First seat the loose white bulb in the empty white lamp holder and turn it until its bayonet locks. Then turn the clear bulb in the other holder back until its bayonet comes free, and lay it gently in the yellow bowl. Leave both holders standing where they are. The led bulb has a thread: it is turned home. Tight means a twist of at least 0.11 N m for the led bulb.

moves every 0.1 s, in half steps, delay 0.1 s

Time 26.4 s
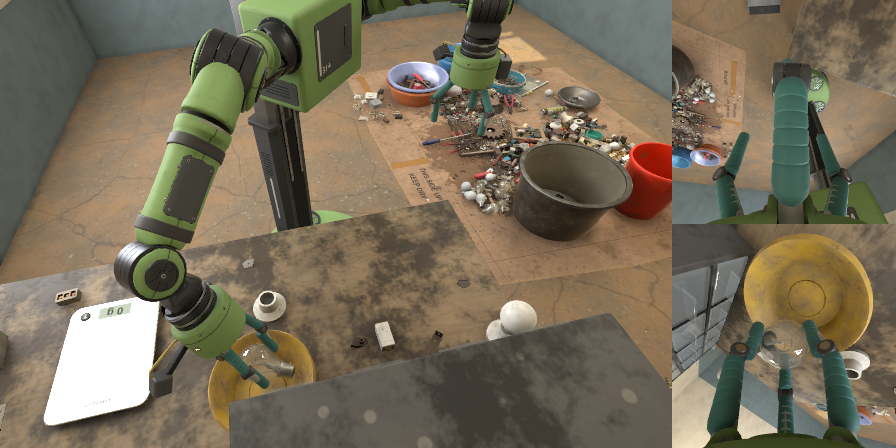C548 R462644307539591487411541519052e460563376 L562616425500600500445500416102e573571493

hold
hold
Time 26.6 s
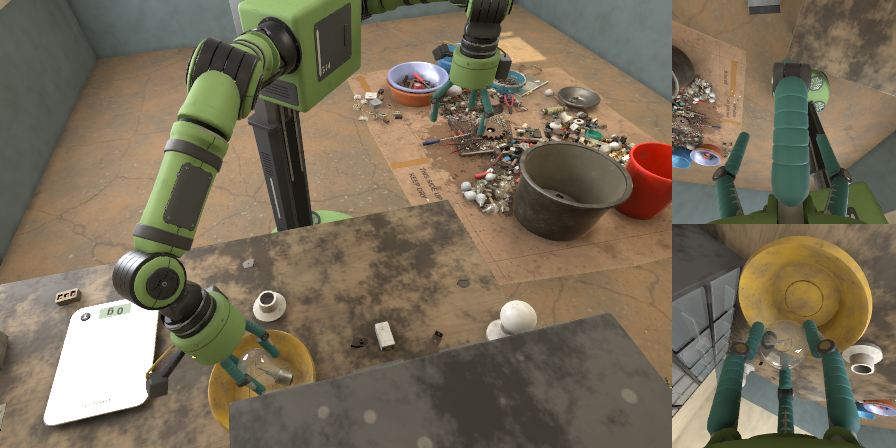C548 R462644306539591487413541528052e459564375 L562616425500600500445500416102e573572493

hold
hold
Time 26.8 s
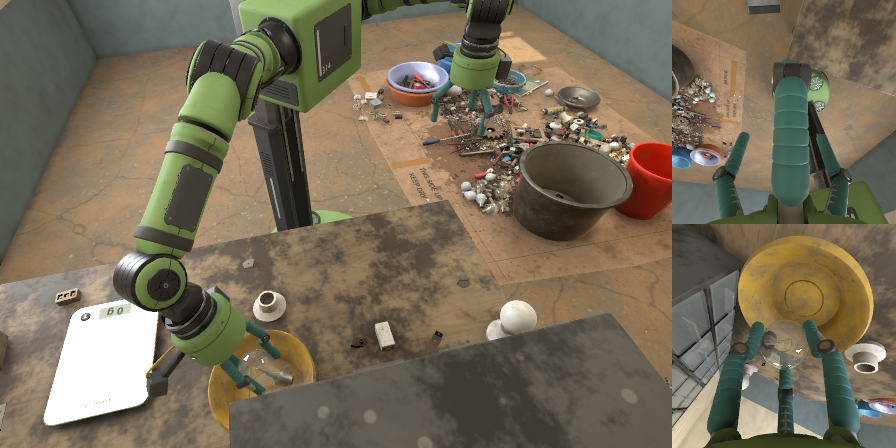C548 R462644307539591487413541529052e459564375 L562616425500600500445500416102e573572493

R500504500
R500522500
R500544500
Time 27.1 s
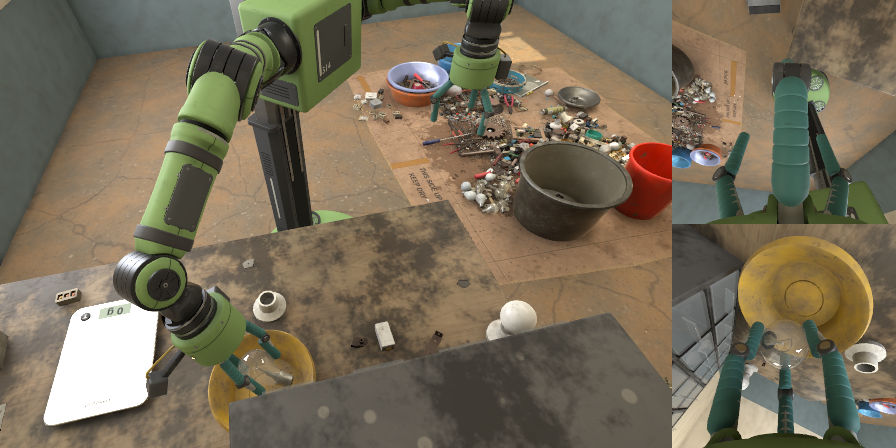C548 R462645307539591487413541529052e459564375 L562616425500600500445500416102e573572493

R500566500
R498576499
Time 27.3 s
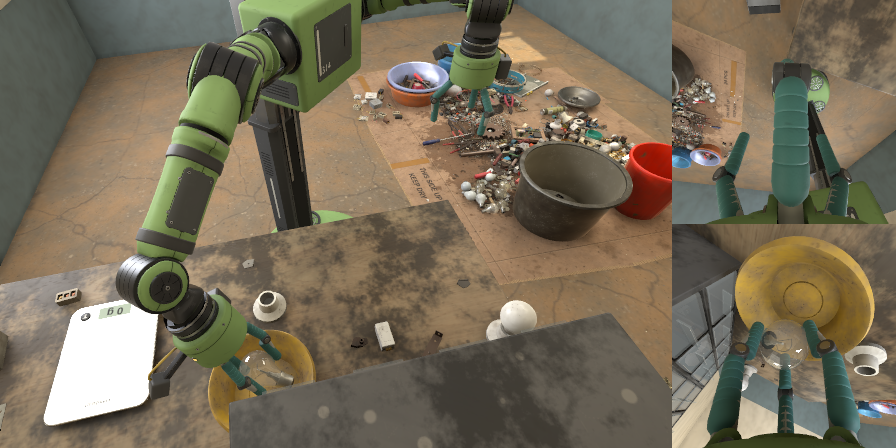C548 R462648307539591488413541529052e459567374 L562616425500600500445500416102e573572493

R498568499e484536491
R497554500e483528493
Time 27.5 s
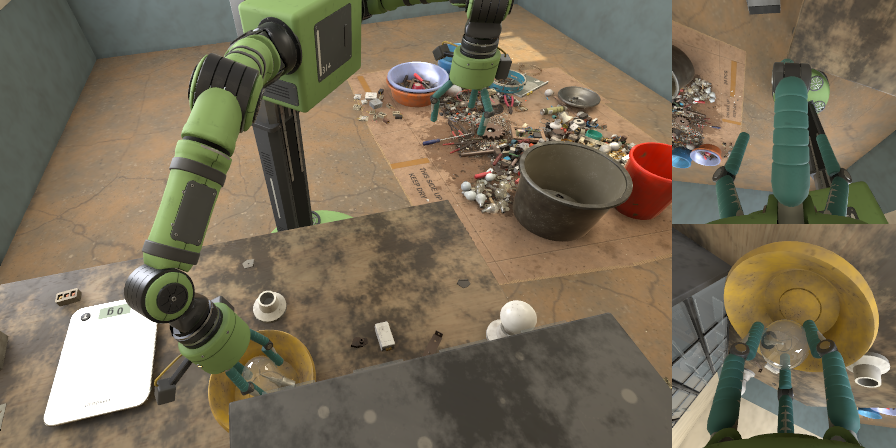C548 R462654306539591488413541529052e458571373 L562616425500600500445500416102e573572493

R500534500e485516497
R500522500e490512497
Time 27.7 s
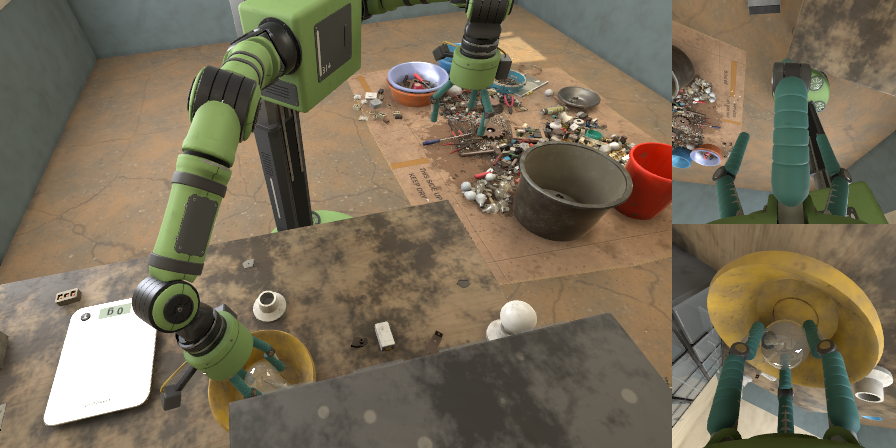C548 R462659306539591487413541529052e456573372 L562616425500600500445500416102e573572493

hold
hold
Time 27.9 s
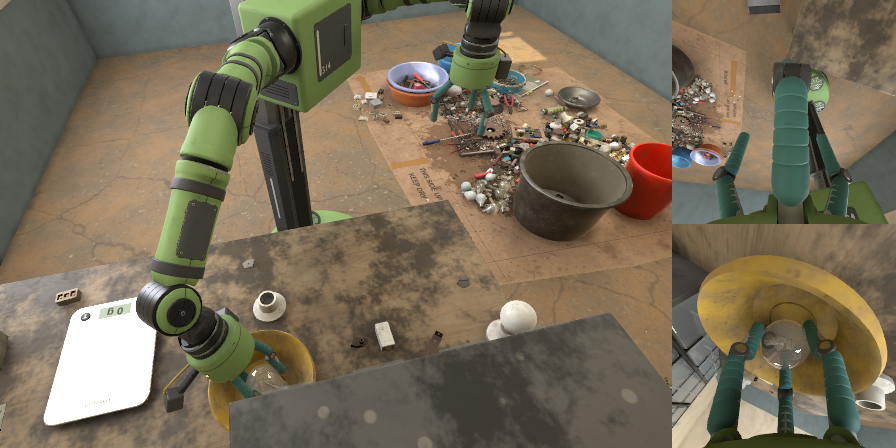C548 R462660306539591487413541528052e456573372 L562616425500600500445500416102e573572493

hold
hold
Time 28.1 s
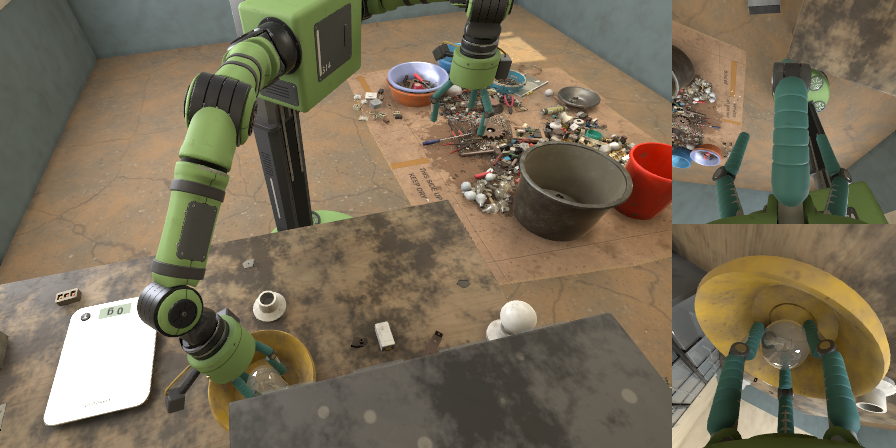C548 R462660306539591487413541528052e456573372 L562616425500600500445500416102e573572493

R499502502502500501510
R499502502500500503508
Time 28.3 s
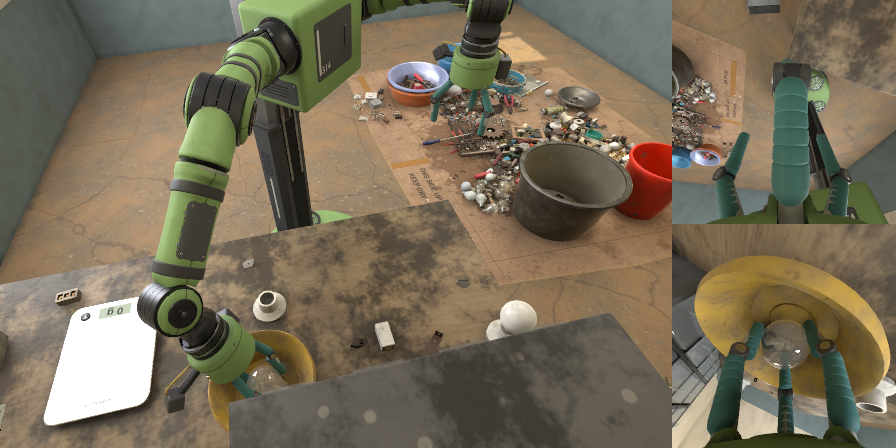C548 R462660306539591487413541528054e455573372 L562616425500600500445500416102e573572493

R500502500
hold
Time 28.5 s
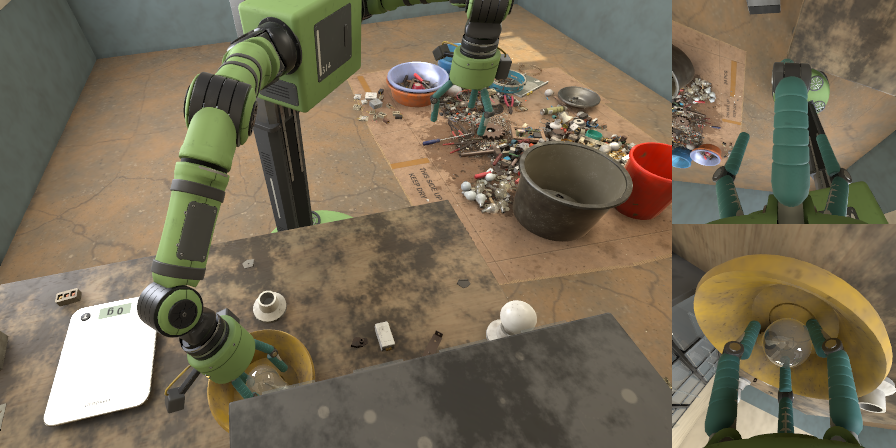C548 R462660307538592487413540528061e456573372 L562616425500600500445500416102e573572493

R497492500500500500500
R490476503
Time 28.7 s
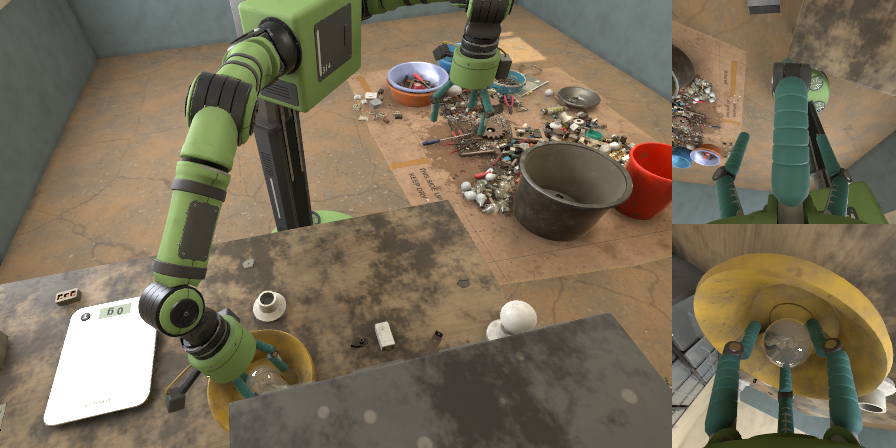C548 R462660307538592487413540529061e456573372 L562616425500600500445500416102e573572493

R481450506
R474422509
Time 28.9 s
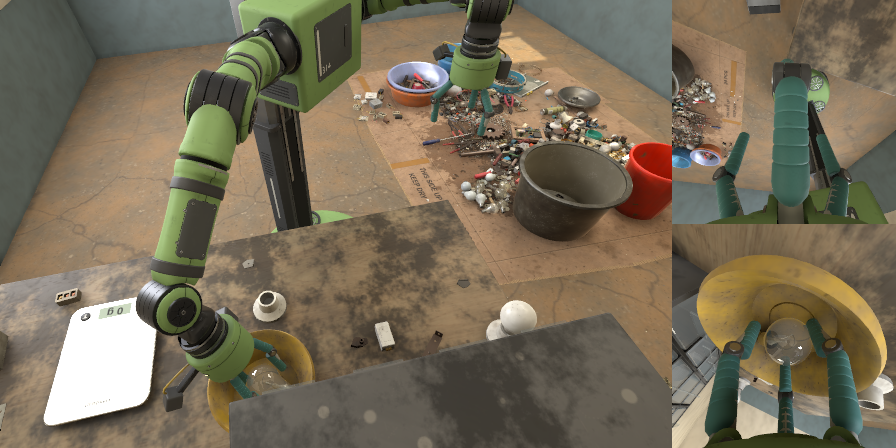C548 R461658307538592487413540529061e456571373 L562616425500600500445500416102e573572493

R467400511
R467384511
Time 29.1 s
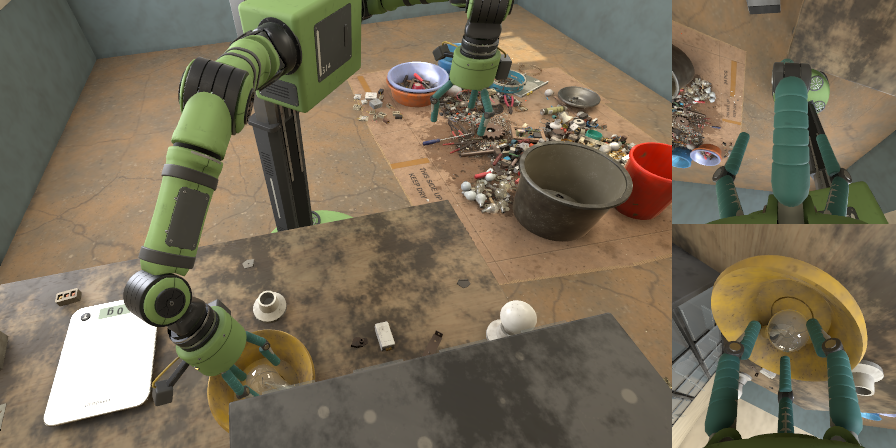C548 R458648308538592487413540528061e455566374 L562616425500600500445500416102e573572493

R471388509
R479402505
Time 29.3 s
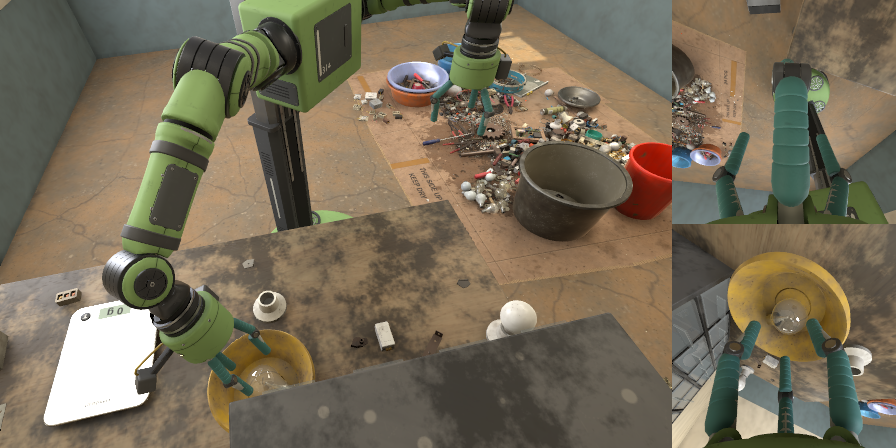C548 R456641308538591487413540528061e455560376 L562616425500600500445500416102e573572493

R488430503
hold
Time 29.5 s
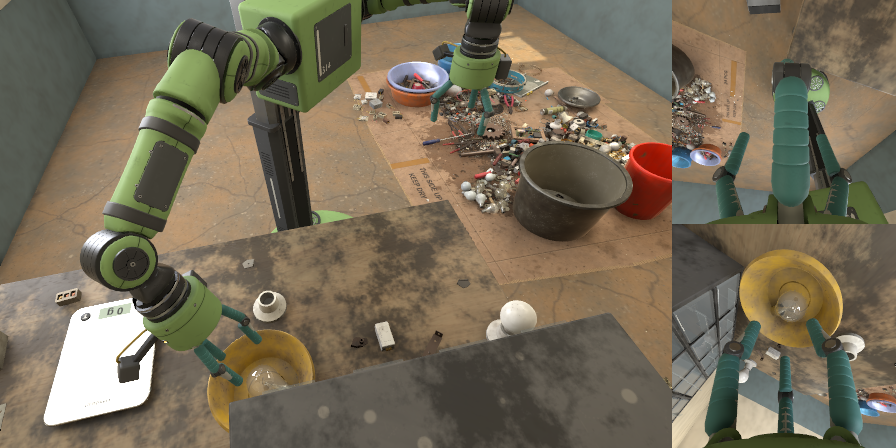C548 R455634309538592487413540528061e454557378 L562616425500600500445500416102e573572493

R499484502
hold
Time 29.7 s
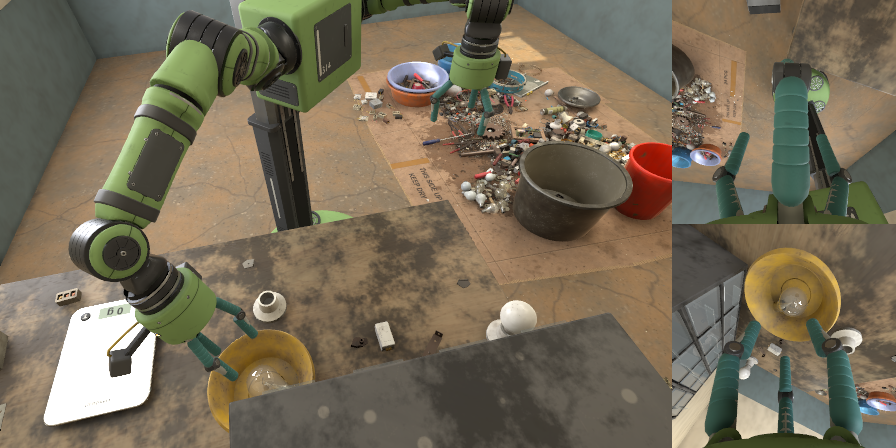C548 R455632309538592487413540529061e454556378 L562616425500600500445500416102e573572493

hold
R500500500
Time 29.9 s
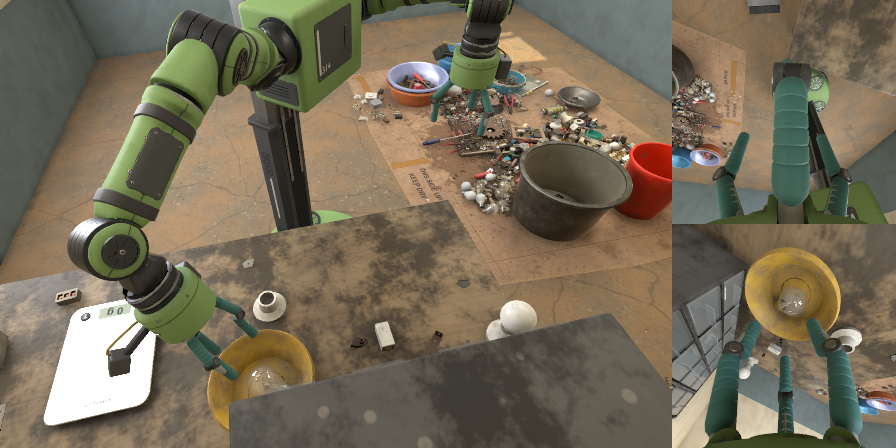C548 R455632309538592487413540529061e454556378 L562616425500600500445500416102e573572493

hold
hold
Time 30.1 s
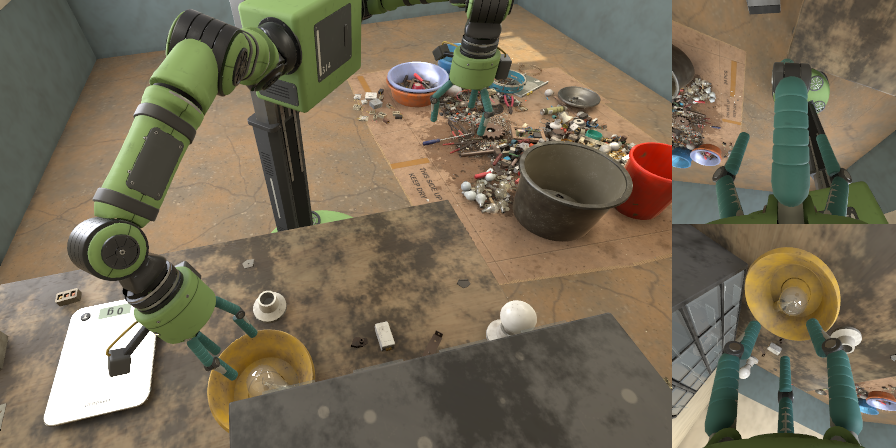C548 R455632309538592487413540529061e454556378 L562616425500600500445500416102e573572493

hold
hold
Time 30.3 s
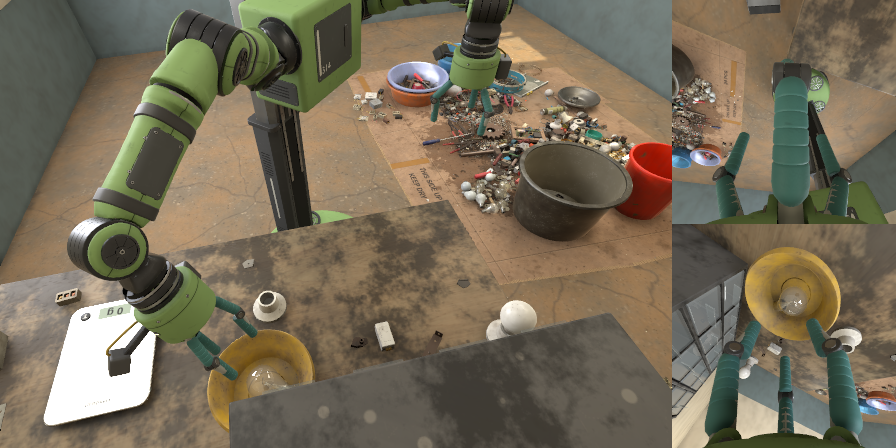C548 R455632309538592487413540529061e454556378 L562616425500600500445500416102e573572493

hold
hold
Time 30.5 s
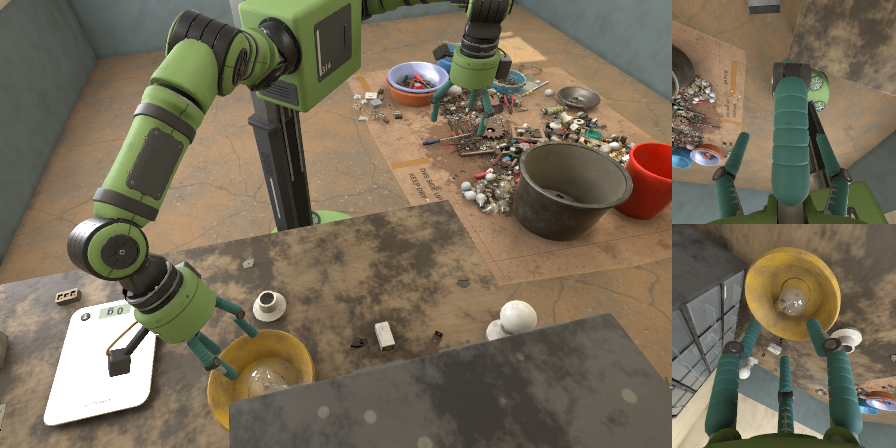C548 R455632309538592487413540529061e454556378 L562616425500600500445500416102e573572493

done
